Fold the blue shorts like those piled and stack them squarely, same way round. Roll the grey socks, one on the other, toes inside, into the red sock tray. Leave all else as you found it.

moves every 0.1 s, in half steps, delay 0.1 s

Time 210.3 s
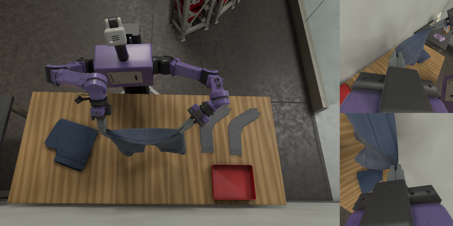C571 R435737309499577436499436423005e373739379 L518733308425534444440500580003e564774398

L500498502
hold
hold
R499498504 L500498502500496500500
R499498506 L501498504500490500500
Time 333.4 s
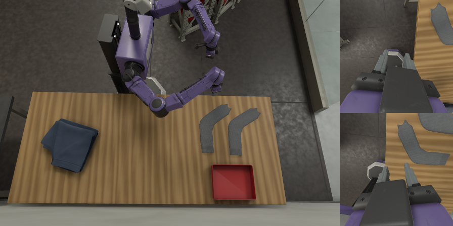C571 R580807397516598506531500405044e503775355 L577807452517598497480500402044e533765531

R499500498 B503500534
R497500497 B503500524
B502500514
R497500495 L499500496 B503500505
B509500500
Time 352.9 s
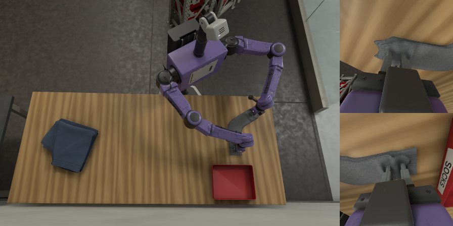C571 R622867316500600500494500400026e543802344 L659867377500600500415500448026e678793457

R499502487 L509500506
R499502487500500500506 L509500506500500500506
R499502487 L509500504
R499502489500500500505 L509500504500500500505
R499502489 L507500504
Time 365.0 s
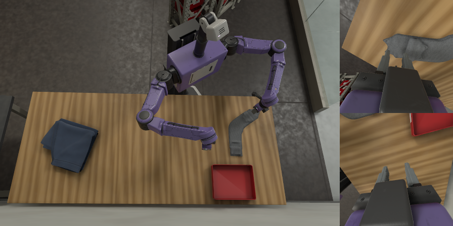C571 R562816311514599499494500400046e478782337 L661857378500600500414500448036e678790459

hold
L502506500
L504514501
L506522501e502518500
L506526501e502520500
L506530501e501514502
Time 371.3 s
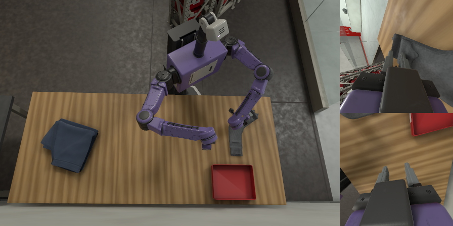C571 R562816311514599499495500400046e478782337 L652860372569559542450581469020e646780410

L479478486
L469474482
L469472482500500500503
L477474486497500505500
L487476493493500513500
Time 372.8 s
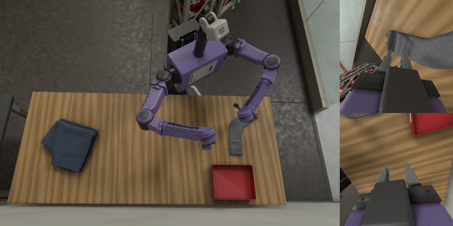C571 R562816311514599499495500400046e478782337 L646850368542587525425549455029e661777425

L519502513482500531500
L523500514482500531504
L525500515480498530500e549534576
L527500515480500530500
L525502516482500531500
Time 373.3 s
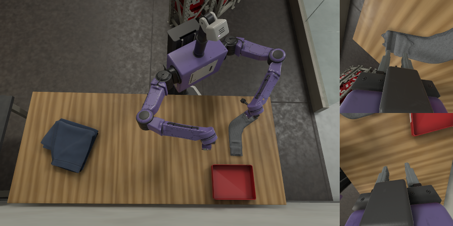C571 R562816311514599499495500400046e478782337 L650850371522597513417525450033e672783439

L525502515482500531500
L521502514483500529500
L520502511483500529500
L518504511483500529500
L516506510483500529503
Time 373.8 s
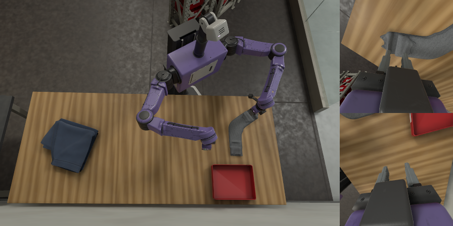C571 R562816311514599499495500400046e478782337 L655851373501600501414501448033e677788453

L516508510483500527500
L516508510485500525500
L514508510486500523500
L515508508486498523500e505528545
L513510507486498521500
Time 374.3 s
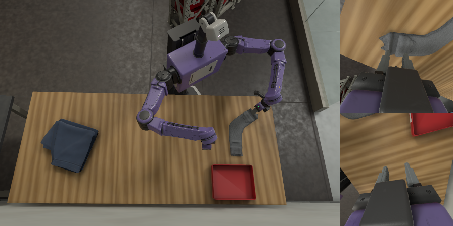C571 R562816311514599499495500400046e478782337 L658852375483598490416480449036e679793464

L511510507489500520500
L511508507489500518500
L509506506490500514500
L507504504
L503502503497500505500
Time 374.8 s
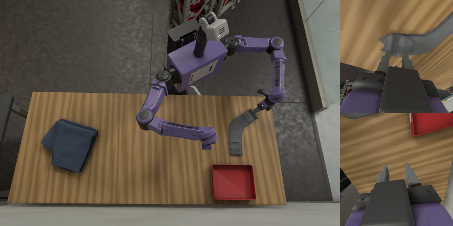C571 R562816311514599499495500400046e478782337 L660854376472594483419467451036e679797470

hold
hold
hold
L498502500501500496506
L496506499504500493514
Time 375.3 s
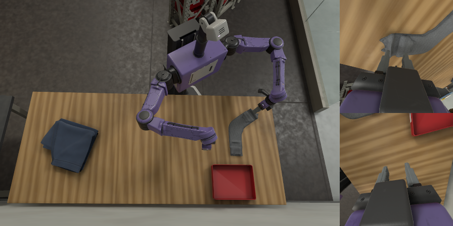C571 R562816311514599499494500400046e478782337 L660854377471594483420466451042e679797470

L494508499506500491500
L493510496507500489511
L495512497508500485500
L494516499508500484511
L494518499510500484500
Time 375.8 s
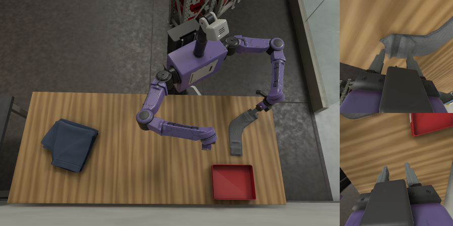C571 R562816311514599499494500400046e478782337 L659856376479597487417476450072e679796466

L496520499510500484504
L498522500510500484500
L498526500510500486500
L498526500507500487500
L498528500507500489500
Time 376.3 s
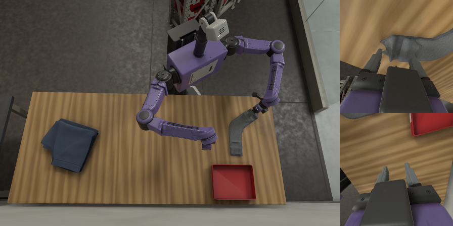C571 R562816311514599499495500400046e478782337 L658861376489599494415488449076e679795461

L500528500504500491500
L500526500504500493500
L502526500503500495500
L500522500503500495494e500512492
L498514500
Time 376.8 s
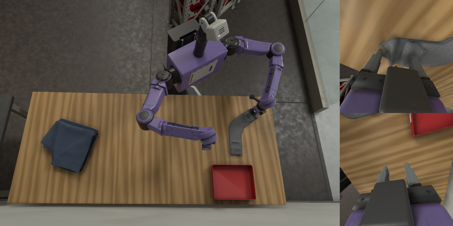C571 R562816311514599499495500400046e478782337 L658867376495600497415494448070e679796458

L494508499500500498493
L493502496
L491502496500500500493
L491500496
L491500496500500500493
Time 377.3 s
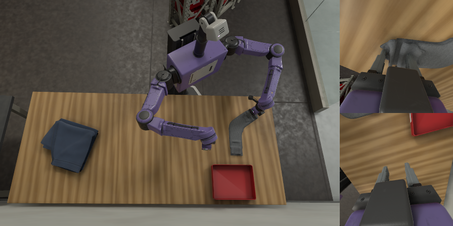C571 R562816311514599499494500400046e478782337 L657867375495600497415495448056e679797457

L491500494
L491502494500500500493
L491502494
L491500494500500500493
L491500494
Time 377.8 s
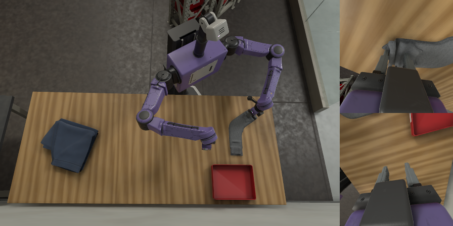C571 R562816311514599499495500400046e478782337 L655867374495600497415494448035e678797456

L491500496500500498493
L491500496
L491500496500500500494
L491502494
L491502494500500500493
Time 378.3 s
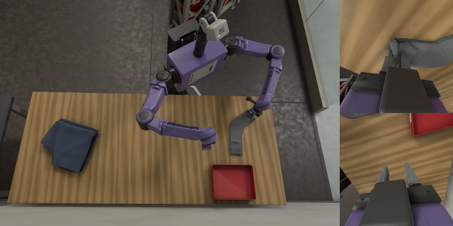C571 R562816311514599499495500400046e478782337 L653867373496600497415495448022e678796454

L491502494
L491500496500500500494
L491500496
L493502496
L495502497
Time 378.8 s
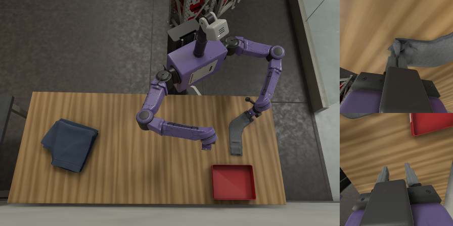C571 R562816311514599499495500400046e478782337 L651867372496600497415495448010e678796453

hold
hold
L500500500500500500495
L500500500500500500495
hold
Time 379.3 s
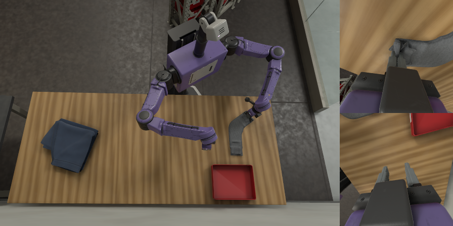C571 R562816311514599499494500400046e478782337 L651867372496600497415495448006e678796452

L498502500
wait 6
L500498500503500495500
L500492500506500491500
L499488498510500486500
L497486497510500484500
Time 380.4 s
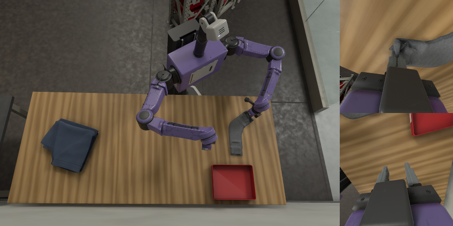C571 R562816311514599499494500400046e478782337 L651866372499600500414499448006e677795450

L497484497511500480500e490486467
L495482497512500478500
L493480496514500477500
L491478494514500477500
L487478493516500475500
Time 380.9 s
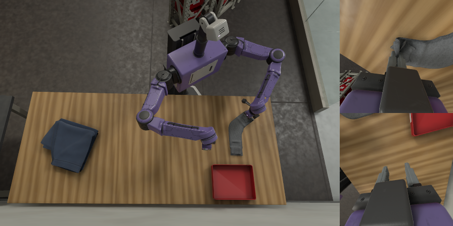C571 R562816311514599499494500400046e478782337 L650863371514599508416516449006e674791442

L486478490517500473500
L484482490517500471500
L484486490517500471500
L482490489517500471500e454476435
L482494489517500471500e450482434
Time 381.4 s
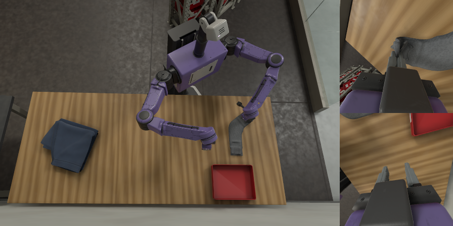C571 R562816311514599499494500400046e478782337 L647859369532592520421538452006e666784429

L480494489517500471500e446484435
L480496489517500471500e444488436
L480498489517500471500e439486439
L481498487516500471500e436490441
L481498487515502473500
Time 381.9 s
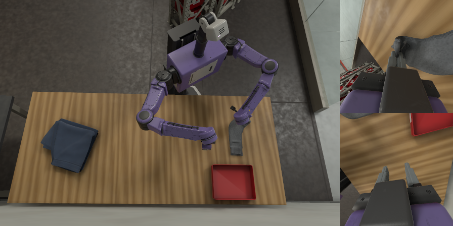C571 R562816311514599499494500400046e478782337 L643859367550581531431559458006e655781416

L480498489515502473500
L482502489515500475500
L482506489514500477500
L484510490514500479500
L485512492513500481500
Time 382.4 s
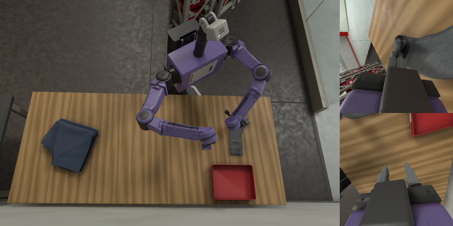C571 R562816311514599499494500400046e478782337 L639859364563567538442574465006e642781407

L487514493510500484500
L489512493508500485500
L491508496
L494504499503500495500
hold
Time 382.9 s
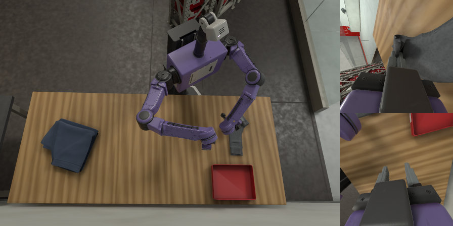C571 R562816311514599499494500400046e478782337 L637861363569559542450581469006e634784402

hold
hold
L502498500500500500508
L503498503500500500516
L505496503
L505494503
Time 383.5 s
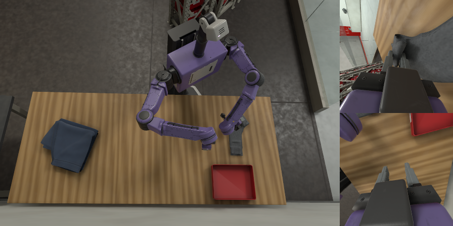C571 R562816311514599499495500400046e478782337 L637861363569559542450581469022e634784402

L495488497e498498500
L480482489e487498495
L469478482
L468476480500500500503
L473476483497500505500
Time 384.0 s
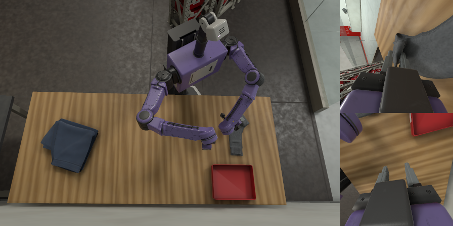C571 R562816311514599499494500400046e478782337 L634858362569559542450581469024e631783401

L479476486493500511500
L484476490490500516500
L487474493487500519503
L489474493486500523500
L489474493485500525500e547484526
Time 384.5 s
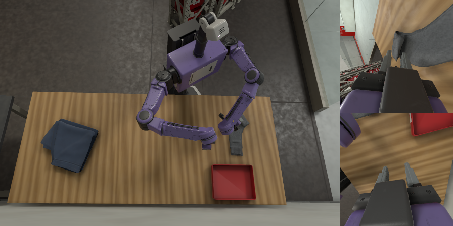C571 R562816311514599499495500400046e478782337 L630853359563567538443574465028e634778404

L491480496485500525500e551492527
L495484497484500525504
L498488500483500527500
L504490501483500527500
L509492506483500529500
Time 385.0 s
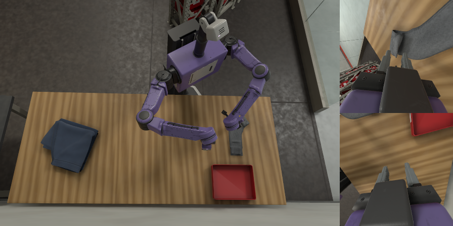C571 R562816311514599499495500400046e478782337 L629850358550581530430558458032e645777410

L514492510483500529504
L519494513483500529500e571514555
L523494514483500529500e571520561
L527496517483500529500e569526563
L527496517483500529503
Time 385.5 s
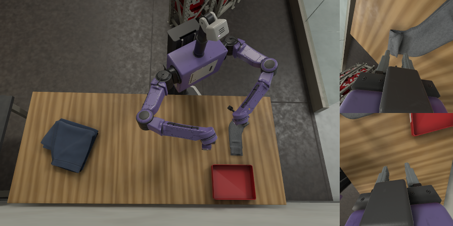C571 R562816311514599499495500400046e478782337 L632848360532593519421537452036e659779421

L527496517483500529500
L525498515483500529500
L522500512483500529500
L520502511484500529503
L518504511485500527500
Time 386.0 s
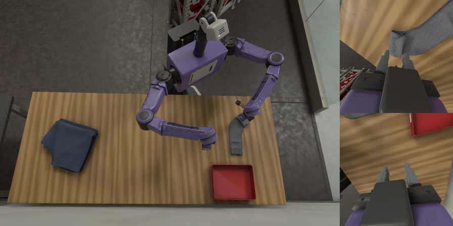C571 R562816311514599499495500400046e478782337 L637848363513599507415514449042e670784435

L516504510485500527500e534536562
L514504510483500527500
L514506510484498525500
L514506510485500525500
L513508507486500523503
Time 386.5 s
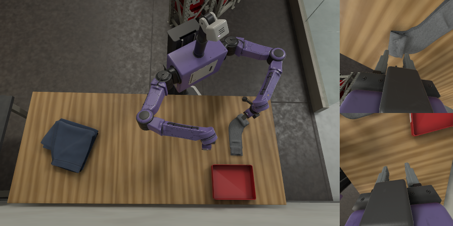C571 R562816311514599499495500400046e478782337 L640849365494600496415492448042e676791446

L511508507488500524500
L511508507488500522500
L511508507489500520500
L511508507487500517500
L509508504488500516500
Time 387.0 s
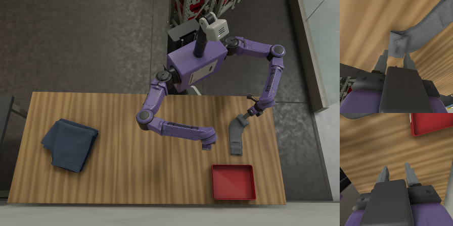C571 R562816311514599499495500400046e478782337 L643850366478597487417475450045e678795455

L507508504490500514500
hold
hold
hold
hold
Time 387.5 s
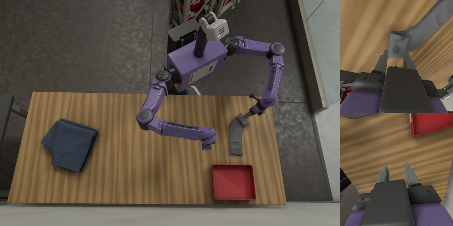C571 R562816311514599499494500400046e478782337 L644852367471594482419466451045e679797459

B500500501
B500500508
B500500522
L503500503 B500500539
R503500503 B500500553
R505500503500498500500 B500500564
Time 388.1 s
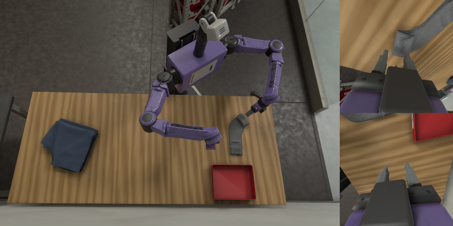C571 R573816312514599500502500400046e489782331 L650852375473594480423466445045e677797472

L501500502500498500500 B500500570
L500498502 B500500573
R500498500 L500498502 B500500572
B500500568
B500500559
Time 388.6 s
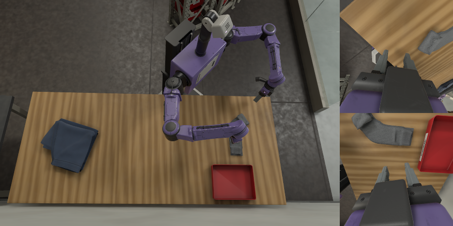C571 R608816324513599504528500404046e522782320 L666851405479594474440466427045e667797506

B500500547
L499500498 B500500532
R497500497 B500500516
R495500497500502500500 L497500495500502500500
hold
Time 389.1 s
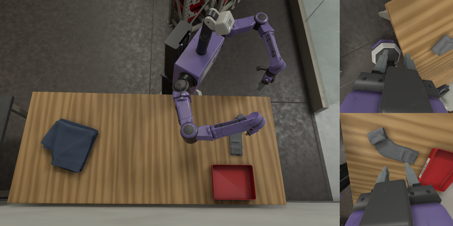C571 R624816334513599505540500409046e536782319 L671852421482594471450466420045e661797518

hold
R500500500
hold
hold
hold
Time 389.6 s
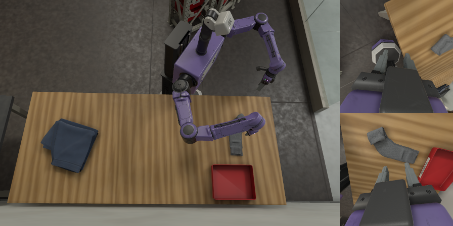C571 R623816333513599505540500408046e535782319 L671852420482594471450466421045e661797518

R508504510500506502500
R516510520498512501500
R523514532497520503500
R526518537495524503500
R529520540495526505500
R533520543495528505500
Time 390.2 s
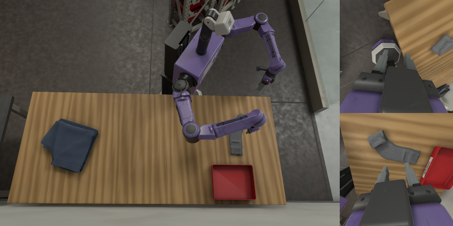C571 R627818338511599502529499404046e541780320 L671852420482594471450466421045e661797517

R534522546495530505500e550490515
R535526548495532505500
R534528548495534505500
R534530548495536505497
R534530546492538506500
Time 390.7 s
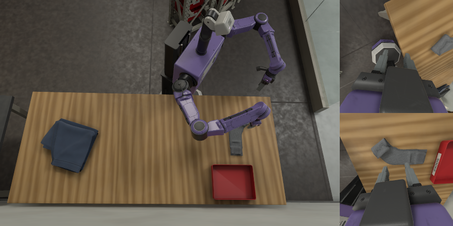C571 R633824347507600496508496400046e552777324 L671852420482594471450466421045e661797517

R532532545492540506500
R530534545492540506500
R527534542492540506500e553488534
R523534539492540506500e551494533
R520534536492540506500
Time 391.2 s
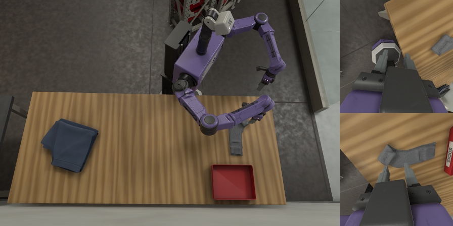C571 R640830356500599490480490403043e563774331 L671852420482594471450466421045e661797517

R517536531495540505500
R516536529495540505497
R512536526495542503500
R512536526495542503500
R511536523497540503500e529506524
